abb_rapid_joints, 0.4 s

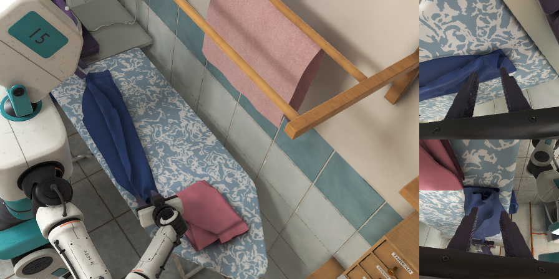R joints 78 90 -99 124 126 -48 -73, 330 -208 65, 7 74 -67, -99 10 0, 40. L joints 0 129 -50 131 57 12 32, 362 386 66, 56 -31 -77, 48 88 0, 40. Torso joints 374. Base. Camera -20 -817 1361, 40 44 -80, 84 -52 14
T_ROB_R: MoveAbsJ [78.2,90.0,-99.0,124.3,125.8,-47.9,-73.3], vmax, fine, tool0;
T_ROB_R: g_MoveTo 40.0;
T_ROB_L: MoveAbsJ [0.5,128.8,-50.4,130.9,57.2,11.7,32.2], vmax, fine, tool0;
T_ROB_L: g_MoveTo 39.6;
Set_torso [374.0];
Set_base [0.0,0.0,0.0];

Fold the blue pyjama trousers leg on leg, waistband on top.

T_ROB_R: MoveAbsJ [83.3,85.8,-94.4,129.7,111.5,-54.8,-50.9], vmax, fine, tool0;
T_ROB_L: MoveAbsJ [-15.5,145.2,-37.0,128.0,45.5,21.6,50.3], vmax, fine, tool0;
Set_torso [372.9];
Set_base [-0.2,0.0,0.0];
